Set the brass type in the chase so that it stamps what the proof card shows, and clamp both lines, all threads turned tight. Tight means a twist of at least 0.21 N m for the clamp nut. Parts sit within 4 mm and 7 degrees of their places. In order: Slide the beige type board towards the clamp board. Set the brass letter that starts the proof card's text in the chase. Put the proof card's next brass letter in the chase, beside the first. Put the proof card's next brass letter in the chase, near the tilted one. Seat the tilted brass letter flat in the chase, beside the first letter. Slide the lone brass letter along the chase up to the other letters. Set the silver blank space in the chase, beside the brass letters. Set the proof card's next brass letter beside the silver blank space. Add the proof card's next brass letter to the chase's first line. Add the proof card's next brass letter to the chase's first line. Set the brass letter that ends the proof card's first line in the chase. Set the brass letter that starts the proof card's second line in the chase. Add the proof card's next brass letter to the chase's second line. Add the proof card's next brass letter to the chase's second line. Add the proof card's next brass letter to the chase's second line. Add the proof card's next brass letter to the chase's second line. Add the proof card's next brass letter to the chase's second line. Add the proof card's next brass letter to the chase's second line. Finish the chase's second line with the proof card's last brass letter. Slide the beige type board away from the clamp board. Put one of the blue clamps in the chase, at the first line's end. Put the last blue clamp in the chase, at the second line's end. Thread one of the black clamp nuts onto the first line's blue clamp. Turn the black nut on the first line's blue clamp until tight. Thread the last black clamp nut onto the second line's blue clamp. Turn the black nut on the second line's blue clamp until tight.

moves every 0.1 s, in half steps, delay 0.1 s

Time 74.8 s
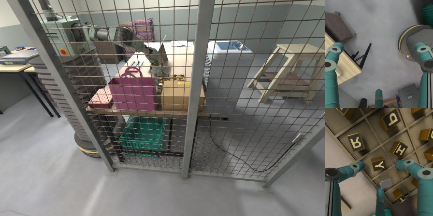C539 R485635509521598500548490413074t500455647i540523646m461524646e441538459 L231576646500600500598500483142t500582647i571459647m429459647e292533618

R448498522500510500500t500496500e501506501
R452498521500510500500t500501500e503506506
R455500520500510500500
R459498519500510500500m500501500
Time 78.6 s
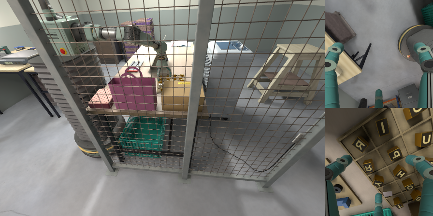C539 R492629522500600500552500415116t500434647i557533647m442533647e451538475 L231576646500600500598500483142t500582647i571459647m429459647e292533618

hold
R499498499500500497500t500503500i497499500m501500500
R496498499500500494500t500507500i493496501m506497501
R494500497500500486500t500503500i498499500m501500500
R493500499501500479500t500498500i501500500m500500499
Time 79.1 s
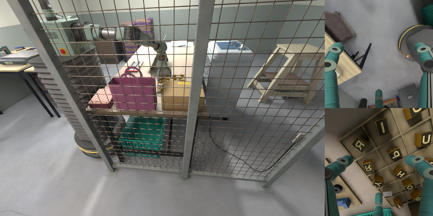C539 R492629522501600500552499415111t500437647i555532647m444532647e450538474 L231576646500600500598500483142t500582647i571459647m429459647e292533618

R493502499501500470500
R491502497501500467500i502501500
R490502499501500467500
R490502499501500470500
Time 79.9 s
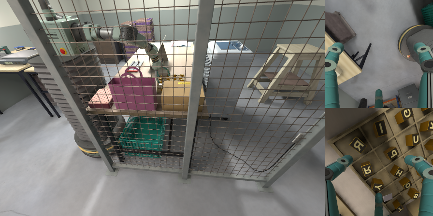C539 R491631522531595501550485415113t500435647i556532647m444532646e447537468 L231576646500600500598500483142t500582647i571459647m429459647e292533618

R499520499e507512510
R499518499e507512510
R499514499e507508510
R497510497e504508507 Le499502501
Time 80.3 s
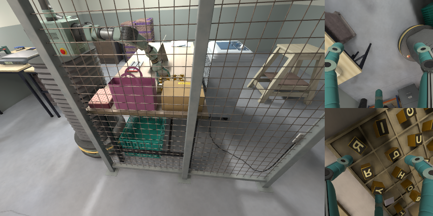C539 R492634522531595501550484415113t500435647i556532647m444532646e448538469 L231576646500600500598500483142t500582647i571459647m429459647e292533618

hold
hold
hold
R499504499m500499501
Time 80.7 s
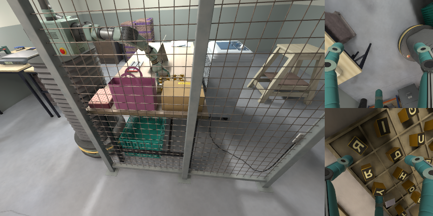C539 R491635522531595501550485415113t500435647i556532647m444533646e448539469 L231576646500600499598500483142t500582647i571459647m429459647e292534618

hold
hold
hold
R496504499
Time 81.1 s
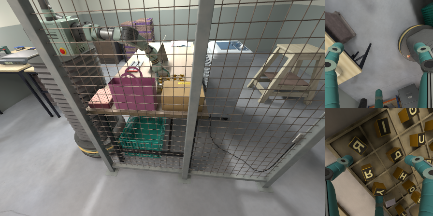C539 R491635523530595501550485415113t500436647i556532647m444533646e448539469 L231576646500600500598500483142t500582647i571459647m429459647e293534618

R492504500t500499500m500498501
R482504505500504500500
R472504509500506500500t500499499m499497501
R463504515500508500500t500498499m498495500
R458504518500508500500t500496499
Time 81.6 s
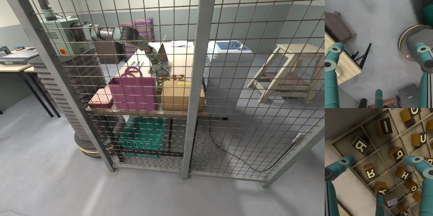C539 R490635523531595500547485413110t500440647i556532647m447537647e448539470 L231576646500600500598500483142t500582647i571459647m429459647e293534618

R451502519500510500500t500492500m495492500
R451502522500510500500t500490500m492491500
R452502523500512500500t500489500m491491500
R455502523499512501500t500488499m489491500
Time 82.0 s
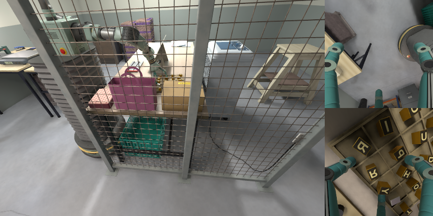C539 R484635526532595499543484411107t500441647i556532647m451537647e449539471 L231576646500600500598500483142t500582647i571459647m429459647e292534618

R456504522500512503500t500488499m488490499
R459504519500510503500m487490499e509508517
R466504515t500489498m487493498e507510515
R475504512500506500500m486493498
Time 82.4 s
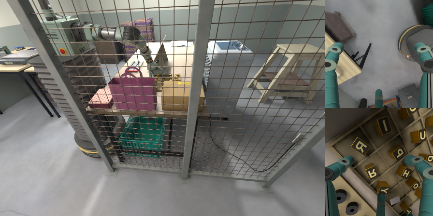C539 R479635529531595497538485409109t500437647i556532647m451535647e450540473 L231576646500600500598500483142t500582647i571459647m429459647e292534618

R482504507t500490498m484493498
Rm484492498
Rm483492498
Rm482492498
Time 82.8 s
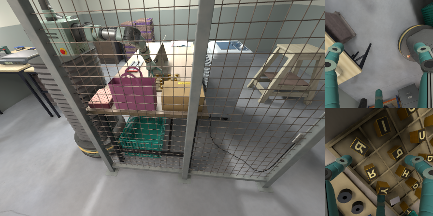C539 R478635530532595496537484408112t500434646i556532647m450535647e450540474 L231576646500600500598500483142t500582647i571459647m429459647e292534618

Rt500493499m481492498
Rm480491498
Rt500494499m480491497
Rm479491497
Rt500495500m479490497
R484506502500506503500m478490497
R480506506500510503500t500496500m477490496
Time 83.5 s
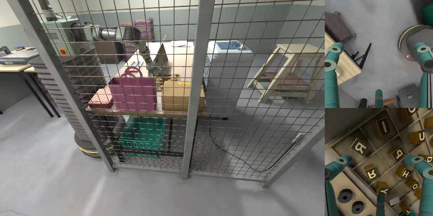C539 R478635530532595496538484409113t500433646i556532647m449535647e450540474 L231576646500600500598500483142t500582647i571459647m429459647e292534618

R476506510500516503500m477489496
R475508512501518501500t500497500m476489496
R478508512500518500500m475489495
Rt500499500m475488495
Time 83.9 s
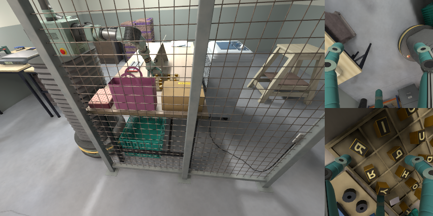C539 R476635532531595495533484407114t500432646i556532647m448535647e451540476 L231576646500600500598500483142t500582647i571459647m429459647e292534618

R485508504t500501500m474488495
R489508500501510501500m474487494
Rt500502500
Rt500502501m473487494
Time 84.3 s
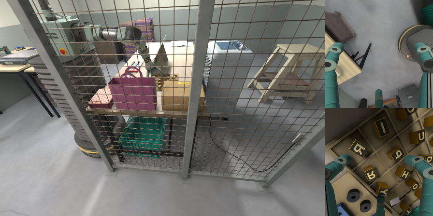C539 R475635532531595495532484407115t500432646i556532647m448536647e451540477 L231576646500600500598500483142t500582647i571459647m429459647e292534618

Rt500503501m473486494
Rt500504501m472486494
R487506499500510500500t500505501m472485494
hold
Rt500506501m471484493
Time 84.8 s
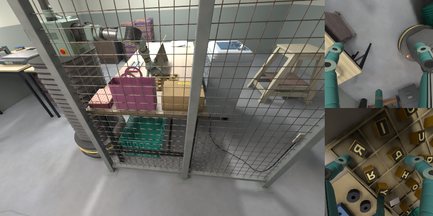C539 R475635532531595495532484407115t500433646i556532647m447536647e452540477 L231576646500600500598500483142t500582647i571459647m429459647e292534618

hold
R487506499500508500500t500506501m471483493
R494500500500498500500t500506501m471482493
R503494500500490500500t500506501
R503484500501490501500t500505501m471481492
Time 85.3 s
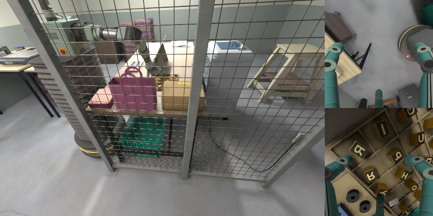C539 R476634532531595495536483408113t500438647i556532647m441531646e451540476 L231576646500600500598500483142t500582647i571459647m429459647e292534618

R499472501t500500499
R493450502t500497500m481489493
R493432499t500501500i497498500m498500499e488492478
R501434499503504503500t500510500i490495500m523508505e490496476
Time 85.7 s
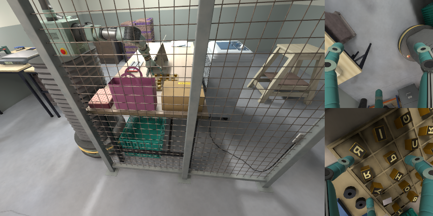C539 R476628533531595497538485409122t500437647i555532647m422520641e450538473 L231576646500600500598500483142t500582647i571459647m429459647e292534618

R508450500503502508500t500510499m526509505
R520466503504500513500i490494500m521504503
R531472505506500517500t500501500i490494500m515499501
R540474508506500520500t500501500i490494500m512496500
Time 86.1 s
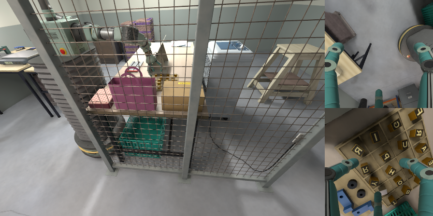C539 R479621533525597499539489408090t500447646i543525647m451527647e448538470 L231576646500600500598500483142t500582647i571459647m429459647e292534618

R545476511507500521500t500503500i490494500m511495500
R548478511506500517500t500507500i490494500m510494500
R548480511506502511500t500510500i489494500m510494500
R547482509504510507500t500512500i489494500m510494500
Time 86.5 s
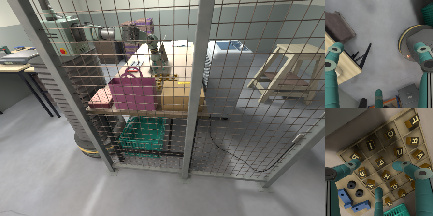C539 R487618536514599502539496408067t500454647i531518647m463521647e450538473 L231576646500600500598500483142t500582647i571459647m429459647e292534618

R547484509506524503500t500512500i495497500m511494500
R545488511507544501500t500512500i495497500m511494500e513510532
R547492512508564500500t500512500m505498500e513516532 Le500500500
R547496512510584501500t500505500m505497500e513516535
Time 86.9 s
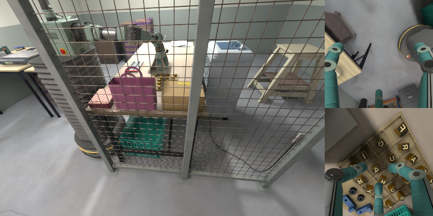C539 R495616538513599503519500402042t500469647i524514647m475515647e452539478 L231576646500600500598500483142t500582647i571459647m429459647e292534618

R548498511513600501500t500505500e516514541
R547502509514614503500t500504498i493496497m507496497e513510538
R545504511516624501500t500502500i500500499m501499500e515510542
R545508511517630503500i501500500e515510545
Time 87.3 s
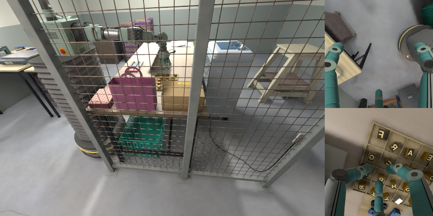C539 R503617540512599502457508410032t500475646i520511645m480512645e454541483 L231576646500600500598500483142t500582647i571459647m429459647e292534618

R545510511517634503500m498501501e513506546
R547514509517634503500e514504552
R545516511516632501500
R547518512516624501500
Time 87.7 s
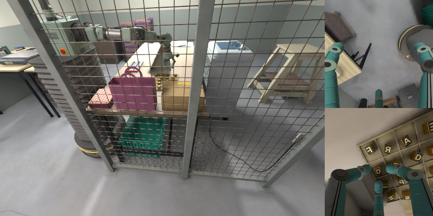C539 R512620542512599502406512467035t500474647i522512646m478513646e456542491 L231576646500600500598500483142t500582647i571459647m429459647e292534618

R545520511516614501500
R544522509513600501500
R540524508511586500500
R528524505508564500500
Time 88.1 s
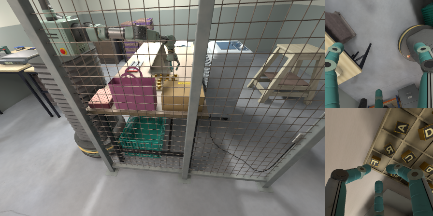C539 R519624544512599502405511528035t500474647i522512646m478513646e459541502 L231576646500600500598500483142t500582647i571459647m429459647e292534618

R517522503506544500500
R506514500503524500500
hold
hold
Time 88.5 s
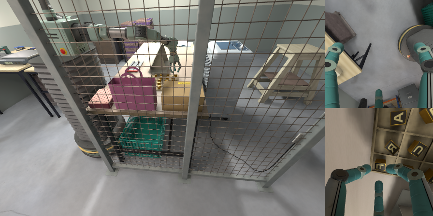C539 R522628545513599502412510547035t500474647i522512646m478513646e459542508 L231576646500600500598500483142t500582647i571459647m429459647e292534618

hold
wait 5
R496504496501506501500
R497514494501510501500
R497526494
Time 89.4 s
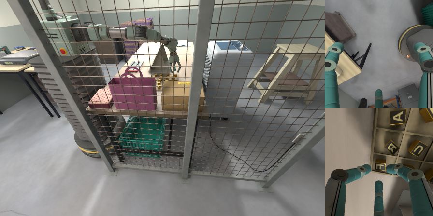C539 R522628544512599502413510548035t500474647i522512646m478513646e459542509 L231576646500600500598500483142t500582647i571459647m429459647e292534618

R497532497
R497530500
R497522497500500500500
R497510497
